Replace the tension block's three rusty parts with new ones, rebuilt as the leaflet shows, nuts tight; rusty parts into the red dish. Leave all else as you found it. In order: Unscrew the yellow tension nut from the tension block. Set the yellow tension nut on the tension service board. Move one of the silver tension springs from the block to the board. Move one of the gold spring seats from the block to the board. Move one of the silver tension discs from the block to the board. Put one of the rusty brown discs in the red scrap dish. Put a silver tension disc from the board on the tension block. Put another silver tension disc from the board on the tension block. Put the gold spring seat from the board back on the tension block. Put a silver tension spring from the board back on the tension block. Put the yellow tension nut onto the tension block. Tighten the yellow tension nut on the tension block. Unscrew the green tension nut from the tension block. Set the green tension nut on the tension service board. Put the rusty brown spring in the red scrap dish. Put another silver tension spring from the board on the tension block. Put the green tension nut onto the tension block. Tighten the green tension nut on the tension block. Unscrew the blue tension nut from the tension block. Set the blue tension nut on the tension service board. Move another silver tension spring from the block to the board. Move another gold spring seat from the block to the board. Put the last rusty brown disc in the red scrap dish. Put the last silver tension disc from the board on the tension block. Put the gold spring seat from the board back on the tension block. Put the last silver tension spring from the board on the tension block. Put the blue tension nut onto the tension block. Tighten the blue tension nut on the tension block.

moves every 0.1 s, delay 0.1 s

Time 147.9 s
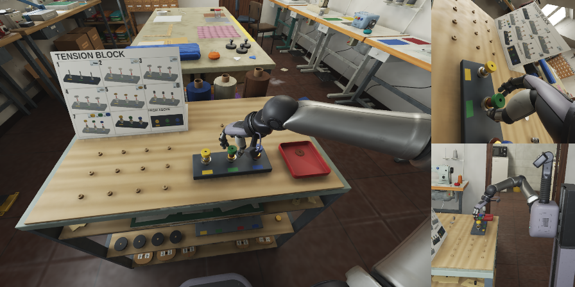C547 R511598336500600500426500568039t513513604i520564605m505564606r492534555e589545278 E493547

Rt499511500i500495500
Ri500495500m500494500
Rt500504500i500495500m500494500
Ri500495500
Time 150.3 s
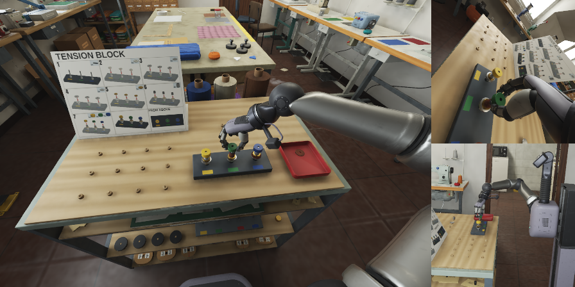C547 R511594336499600501406498534021t513523604i520557605m505557605r492536547e590551281 E493547

R496494526499502499500
R494500542499503499500e477497525
R492505554500504499500e471500531
R492509561501504500500e466504535
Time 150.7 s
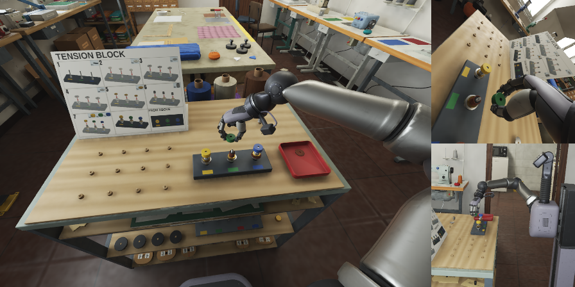C547 R510594349500600500407500537021t513523604i520557605m505557605r492536547e583550289 E493547

R491512564501504500500e463509535
R492515564501504501500
R492517560501505500500
R492517554501505500500
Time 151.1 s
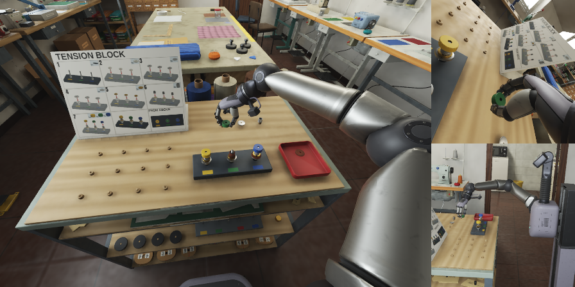C547 R507599370499600500409499541021t513523604i520557605m505557605r492536547e569553301 E493547

R493517545501505500500
R495517535502505501500
R497517525502504501500
R498514514501503500500
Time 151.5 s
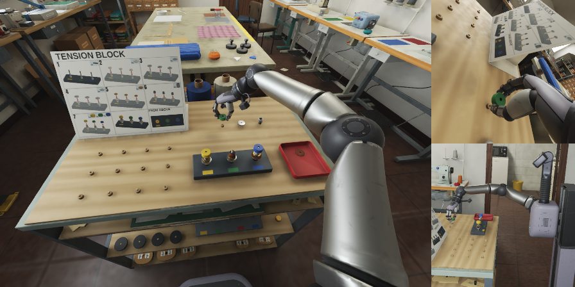C547 R505605383498600500411498546021t513523604i520557605m505557605r492536547e558559307 E493547

R498510506501502500500
hold
hold
R500500499
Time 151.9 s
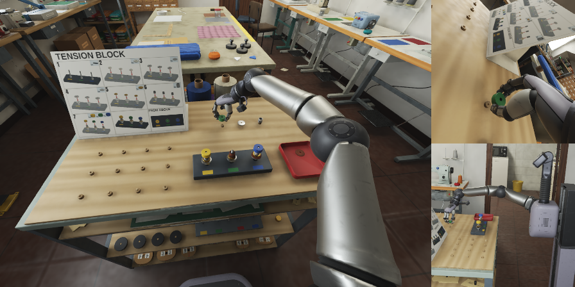C547 R505608385498600501412498547021t513523604i520557605m505557605r492536547e557561308 E493547

hold
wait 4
R500498498
hold
hold
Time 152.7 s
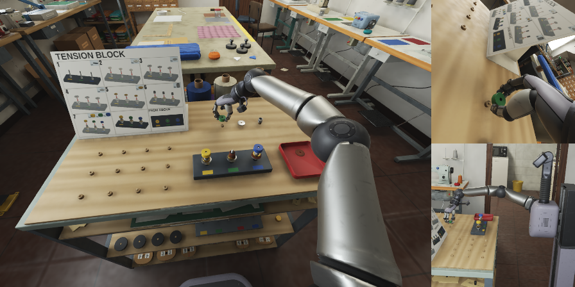C547 R505608385498600501412498547021t513523604i520557605m505557605r492536547e557561308 E493547

hold
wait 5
R499505499
R499511499
R499514499
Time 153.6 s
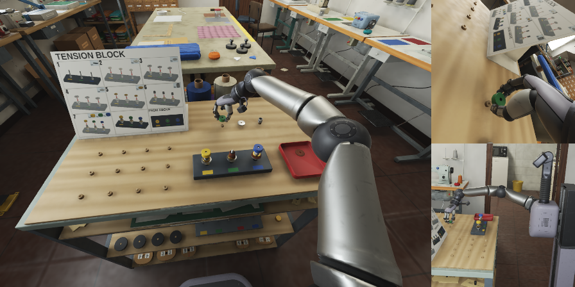C547 R505610385498600501412498547021t513523604i520557605m505557605r492536547e557562308 E493547

R499512499
R499508499
R499504499
R499503499
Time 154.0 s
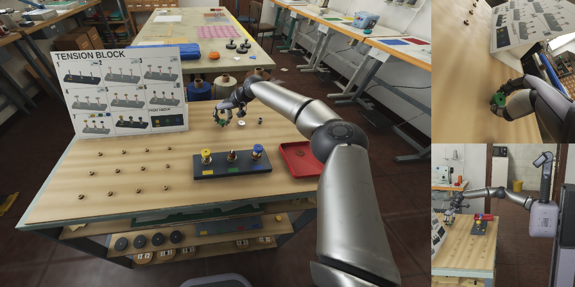C547 R505613385498600501412498547021t513523604i520557605m505557605r492536547e557563309 E493547

R499503499
hold
hold
hold
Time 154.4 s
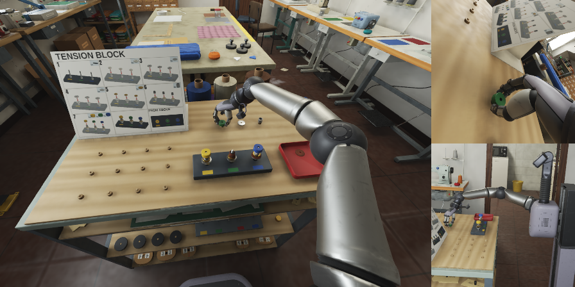C547 R505614385498600501412498547021t513523604i520557605m505557605r492536547e557563309 E493547

hold
R499500499
Rt500509498i500495499m500496499
R499501499t500503500i500498500m500499500
Rt500499500i500501500m500501500
Rt500498500i499502500m500502500
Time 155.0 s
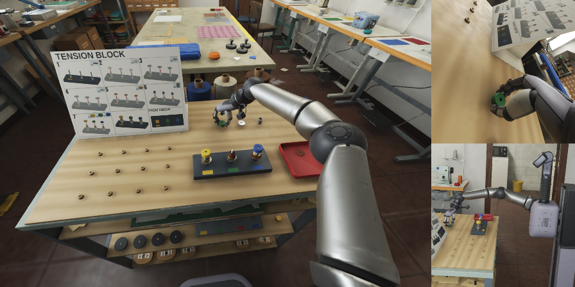C547 R505614385498600501412498547024t512521604i520558605m505558605r492536547e557564309 E493547

Rt500497500i500504500m500503500
Rt500496500i500505500m500504500
Rt500494500i500506500m500506500r500499504
Ri500504500r500498505
Rt500496500r500498506
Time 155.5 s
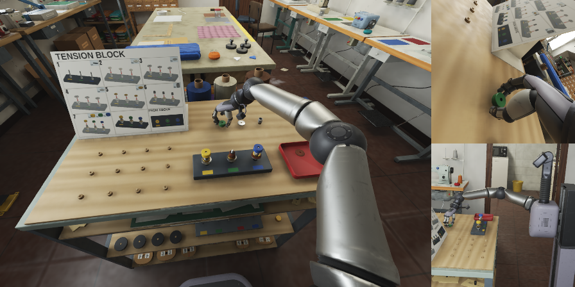C547 R505614385498600501412498547034t512517604i520563605m505563605r492535549e557564309 E493547

Rr500499505
hold
hold
R499492499r500500501
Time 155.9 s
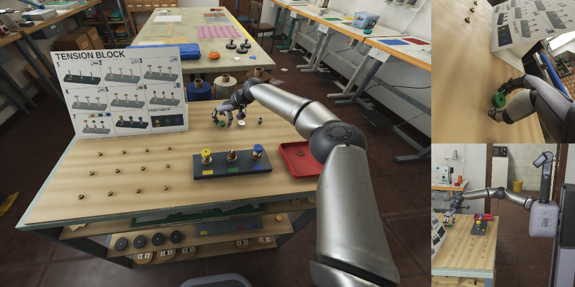C547 R505614385498600501412498547038t512515604i520564605m505565605r492533555e557564309 E493547

R499486498500499500500t500504500i500496500m500496500
R500478494500497500500t500505500i500495500m500495500
R501474487500496500500i500495500m500495500
R503471472500495500500t501504500m500498500e525483486
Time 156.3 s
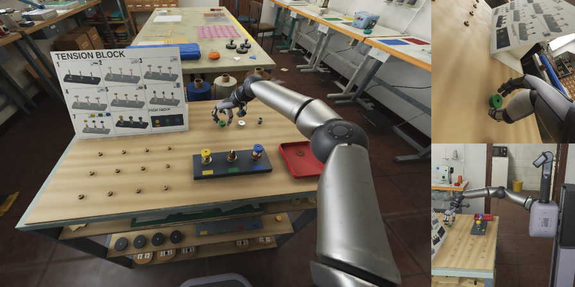C547 R505610384498600501411498546031t512518604i520561605m505561605r492533555e558561308 E493547

R504471457500495500500t500501500m500499500e537479478
R506471444500495500500t500502500i500498500m500498500e544477471
R507473437500495500500t500499500i500500499m500499500e545479466
R507476434499495500500i500501500e543484464
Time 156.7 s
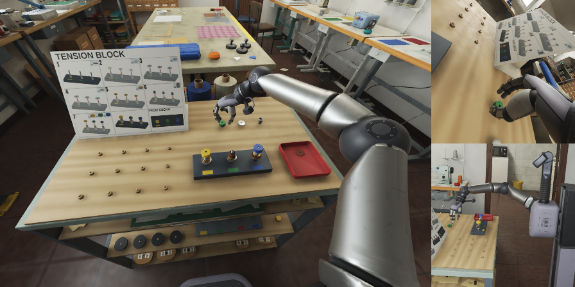C547 R507600370498600501409498541026t512520604i520558605m505559605r492533555e572553299 E493547

R507480434499495500500t500499500i500501500e540490464
R506484438499495500500
R505488443499494500500
R504493452499494500500
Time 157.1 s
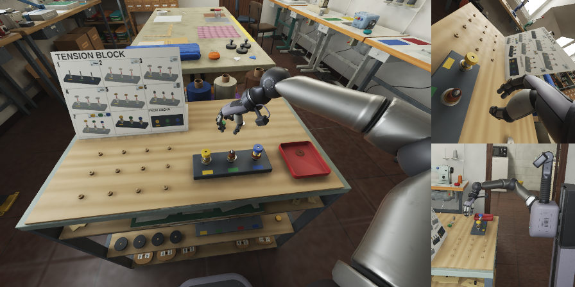C547 R510594349498600501406498535027t512519604i520559605m505559605r492533555e585551287 E493547

R504498462499495499500
R502503475499496499500
R501505485
R500504493500498500500
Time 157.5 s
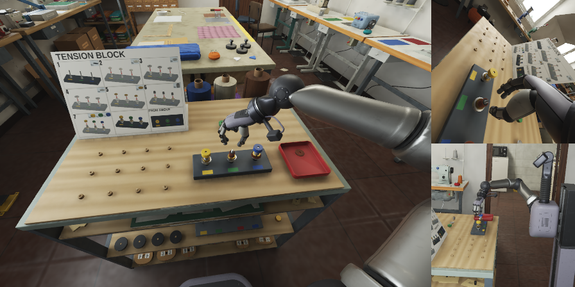C547 R511593337498600501405498530027t512519604i520559605m505559605r492533555e590552282 E493547

hold
hold
R499500499
hold
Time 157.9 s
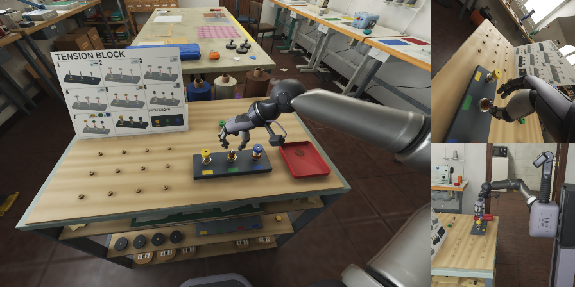C547 R511594336498600501404498529027t512519604i520559605m505559605r492533555e590552282 E493547

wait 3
R499500500
hold
hold
R499505500
R499511500
R499516500
R499517500
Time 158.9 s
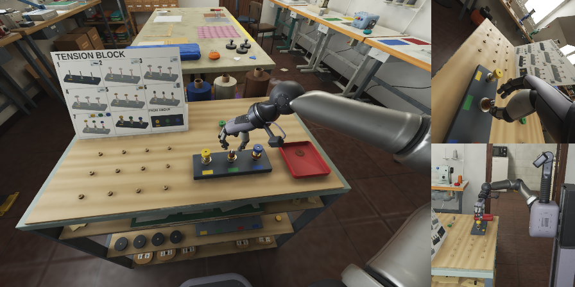C547 R511597336498600501404498529027t512519604i520559605m505559605r492533555e590553282 E493547

R499515499
R499512499
R499508500
hold
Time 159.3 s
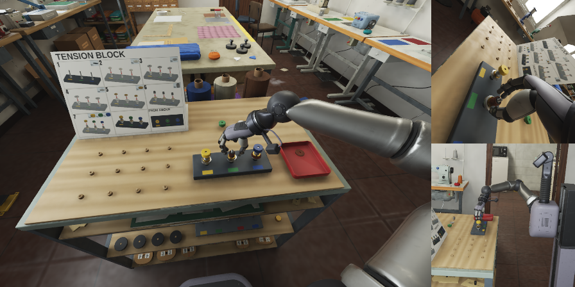C547 R511602336498600501404498529027t512519604i520559605m505559605r492533555e590554283 E493547

R499502500
hold
Rt500504500i500496500m500496500
Rt500510500i500495500m500495500
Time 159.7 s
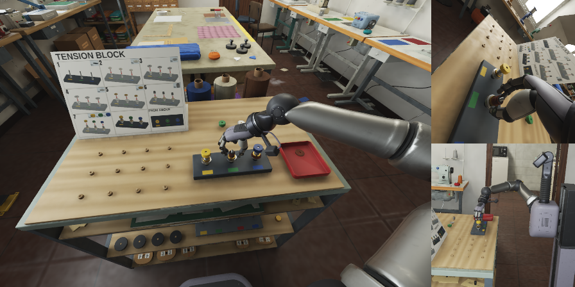C547 R511603336498600501404498529027t512519604i520559605m505559605r492533555e590554283 E493547

Rt500505500i500495500m500495500
Rt500504500i500495500m500495500
Rt500503500i500495500m500495500
Rt500502499i500499499m500499499
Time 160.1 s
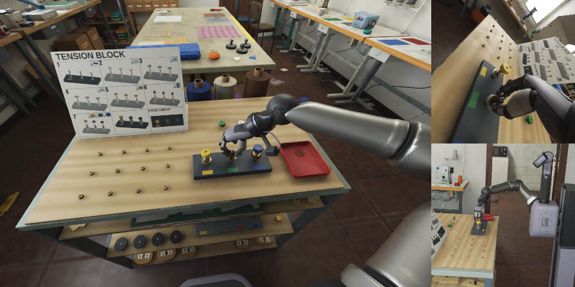C547 R511603336498600501404498529015t512526604i520553605m505553605r492533555e590554283 E493547

Rt501507498i499497499m500498498r500501499
Rt501511497i499496499m500496498r500500497
Ri499495499
R499498499r500500498
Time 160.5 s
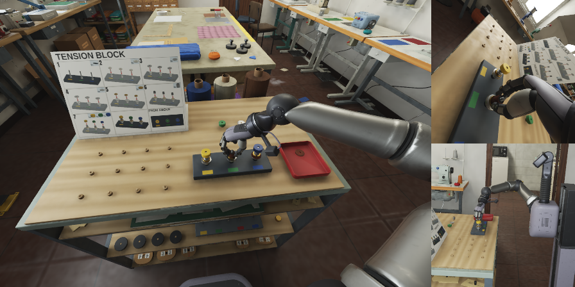C547 R511603336498600501404498529011t513528604i520552605m505551604r492534553e590554283 E493547

R499497499t501510497i499494498m500496498r500500498
R499495499r500500498
R499493499r500500498
R499490500m500496499r500500498
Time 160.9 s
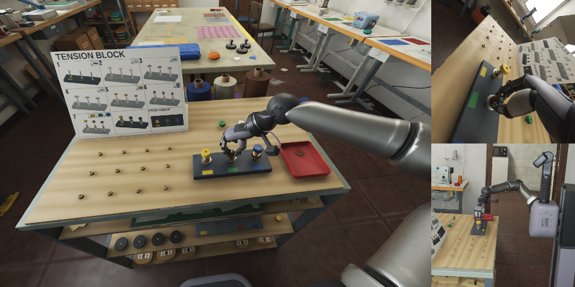C547 R511602336498600501404498529011t513528604i520551605m505551604r492534551e590554282 E493547

R499489500
R499487500t500510497r500501498
R499487499
R499486499
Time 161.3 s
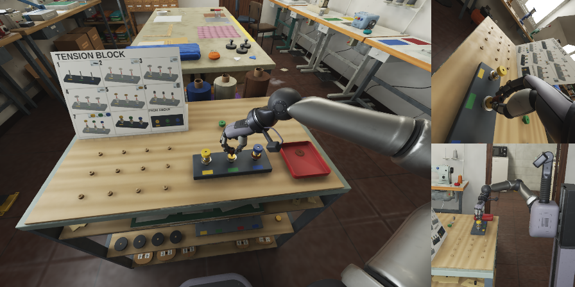C547 R511598336498600501404498529011t513528604i520551605m505551605r492534549e590553282 E493547

R501485499
R508484501t501510497r500501499
R518484502
R534487504e514512487
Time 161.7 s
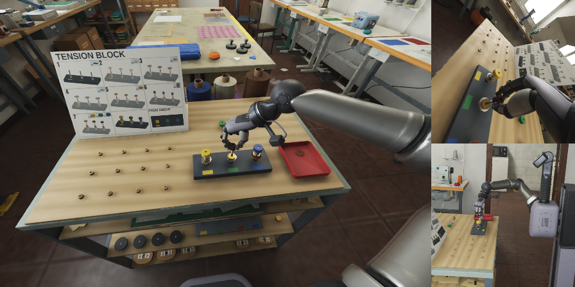C547 R513593336498600501404498529010t512528604i520551605m505551605r492535548e591552281 E493547

R548491505e519519483
R558496506
R563500507
R564504507
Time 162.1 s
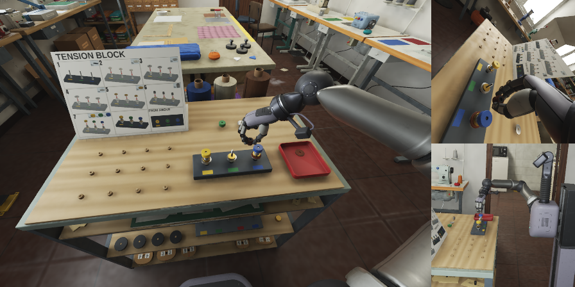C547 R529590338498600501404498529010t512528604i520551605m505551605r492536547e598559274 E493547

R564507508
R563512507
R560515507
R553519506499501499500
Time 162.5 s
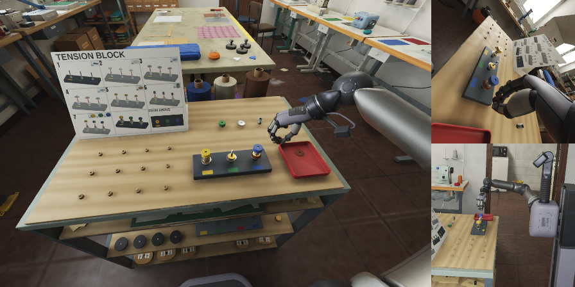C547 R551593341498600501404497529010t512528604i520551605m505551605r492536547e602565269 E493547

R544522505
R532523503
R521523502
R511519501
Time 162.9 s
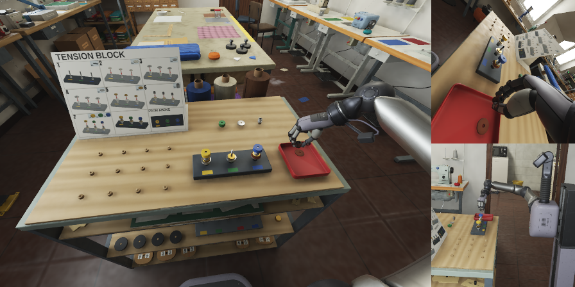C547 R566601343498600500404498530010t512528604i520551605m505551605r492536547e603569267 E493547

R504514501
hold
hold
R499500499
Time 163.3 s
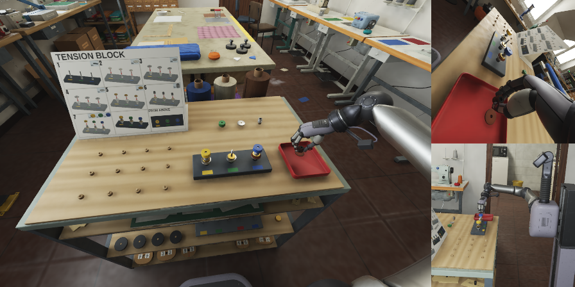C547 R568606343498600500404498530010t512528604i520551605m505551605r492536547e603570267 E493547

hold
hold
hold
R499505500
R499511500
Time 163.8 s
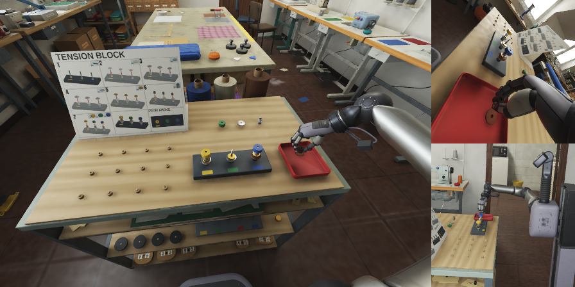C547 R568606343498600500405498530010t512528604i520551605m505551605r492536547e603570267 E493547

R499518500
R499521500
R499518500
R499513499t501508498i500496499m500497499
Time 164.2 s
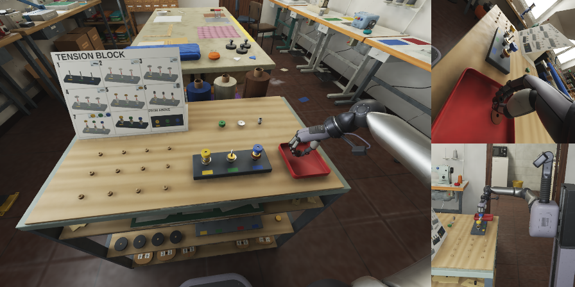C547 R568612344498600500405498530010t512528604i520551605m505551605r492536547e603571267 E493547

R499507499t500503500i500499500m500499500
Rt500499500i500501500m500501500
Rt500498500i499502500m500502500
Rt500497500i500503500m500503500
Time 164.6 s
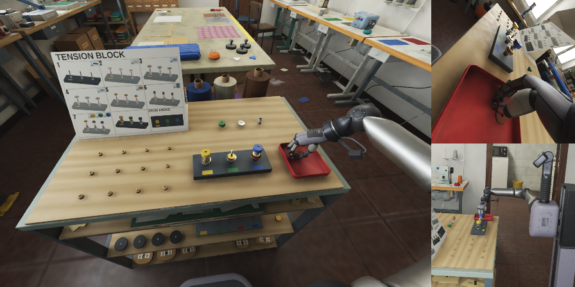C547 R568614343498600500405498530014t512526604i520553605m505552605r492536547e604572266 E493547

Rt500496500i500504500m500504500
Rt500495500i500505500m500505500r500499504
Ri500503500
Rr500499505
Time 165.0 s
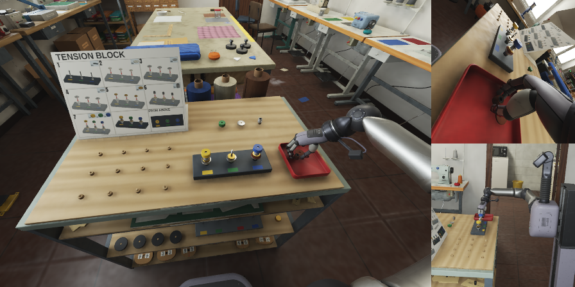C547 R568614343498600500405498530023t512522605i520558605m505557605r492535550e604572266 E493547

Rr500499504
Rr500499504
hold
hold
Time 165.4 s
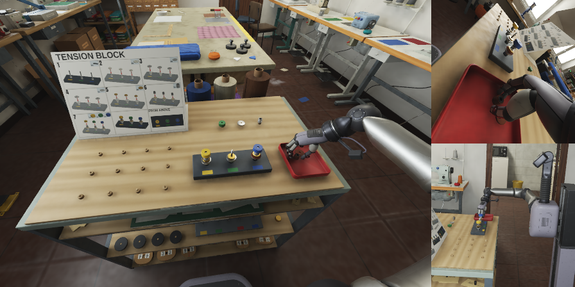C547 R568614343498600500405498530024t512521604i520558605m505558605r492534555e604572266 E493547

R499493500501502500500t501498500i500501500m500501500
R499487501501504500500
R496482505500507500500
R493481512500510500500m500501500
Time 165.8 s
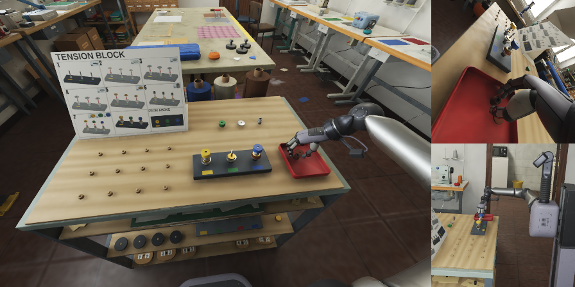C547 R568611344498600501406498533027t513519604i520559605m505559605r492534555e604571266 E493547

R485484527500512500500
R479487542500513500500
R473491553500512500500e475478542
R470494559500512500500
